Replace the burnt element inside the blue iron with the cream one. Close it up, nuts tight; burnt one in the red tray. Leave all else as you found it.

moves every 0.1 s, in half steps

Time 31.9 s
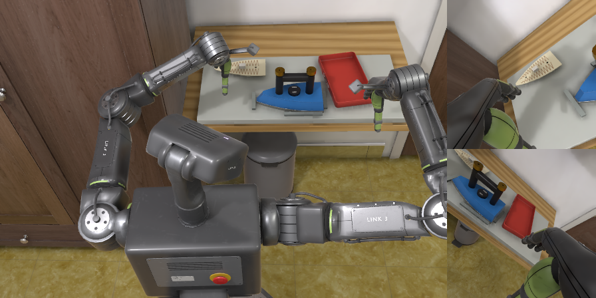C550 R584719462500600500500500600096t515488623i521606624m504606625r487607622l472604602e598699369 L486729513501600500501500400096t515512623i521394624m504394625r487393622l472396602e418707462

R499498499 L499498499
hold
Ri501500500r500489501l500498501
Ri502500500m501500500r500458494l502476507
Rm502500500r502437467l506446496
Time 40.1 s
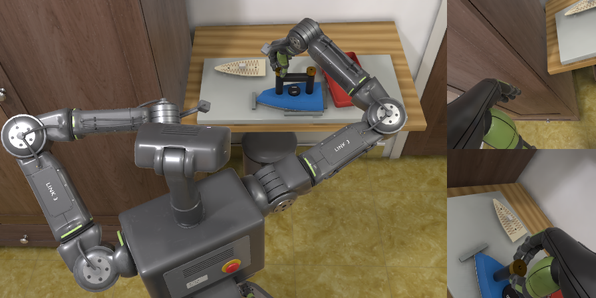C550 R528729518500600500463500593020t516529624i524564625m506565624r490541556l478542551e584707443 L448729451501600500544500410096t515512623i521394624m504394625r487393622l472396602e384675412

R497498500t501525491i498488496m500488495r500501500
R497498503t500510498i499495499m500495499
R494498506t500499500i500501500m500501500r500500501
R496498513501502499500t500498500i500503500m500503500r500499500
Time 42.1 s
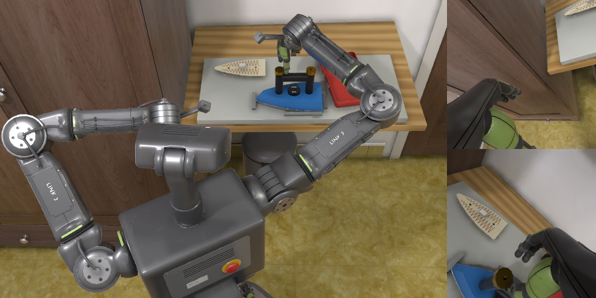C550 R532729526500600500495500600039t514517625i524572626m506572626r490540566l478539559e580696443 L448729451501600500544500410096t515512623i521394624m504394625r487393622l472396602e384675412

R472498526500512500500t500505499
R459496511501512499500
R456496488501510501500t507502500
R462498467500508500500t508497501
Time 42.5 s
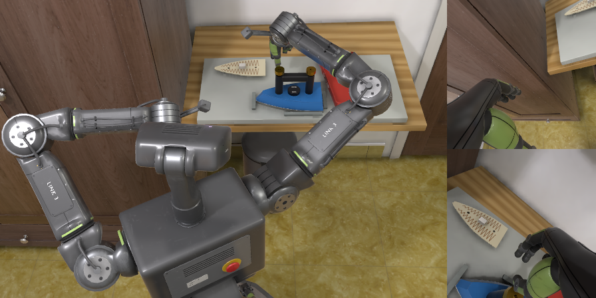C550 R525728528500600500504500600027t513530622i524572626m506572626r490540566l478539559e574688446 L448729451501600500544500410096t515512623i521394624m504394625r487393622l472396602e384675412

R488500455500504500500t507492502
R513498454t503491502
R533498468t500492501
R541498489t498494501
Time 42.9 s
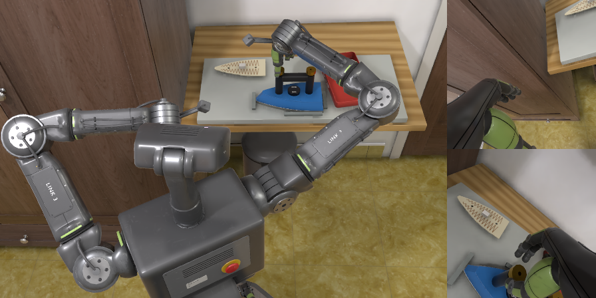C550 R528728521499600501505499600037t520519625i524572626m506572626r490540566l478539559e579692442 L448729451501600500544500410096t515512623i521394624m504394625r487393622l472396602e384675412

R536498512t496497500
R523498531t496500500
R502498538t497502500
R481496537
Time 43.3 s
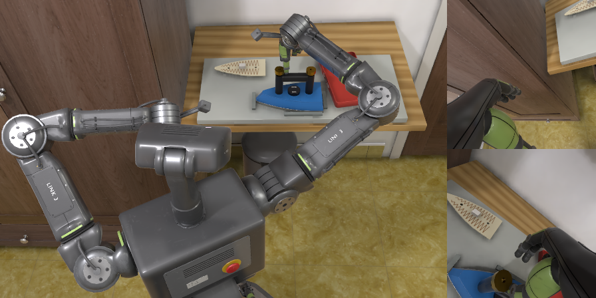C550 R533729526500600500505500600041t514516625i524572626m506572626r490540566l478539559e579693443 L449729451501600500544500410096t515512623i521394624m504394625r487393622l472396602e384675412

R462498522t500505500
R452498504t505506500
R456498480t510503500
R468498461t512496501
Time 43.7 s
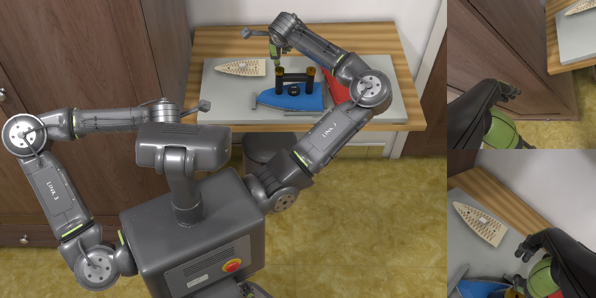C550 R524728527500600500504500600027t514530623i524572626m506572626r490540566l478539559e574687446 L448729451501600500544500410096t515512623i521394624m504394625r487393622l472396602e384675412

R496500452t508490502
R522500457t503491501
R536500479
R540500502t498497500
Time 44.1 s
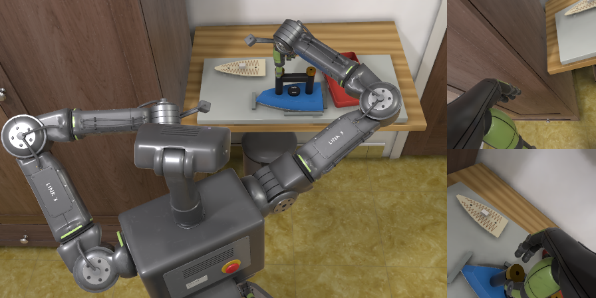C550 R529728521499600500505500600040t520517625i524572626m506572626r490540566l478539559e579693441 L449729451501600500544500410096t515512623i521394624m504394625r487393622l472396602e384675412

R530498523t496500500
R515498536t496503500
R491498538t498505500
R471498533t500505500
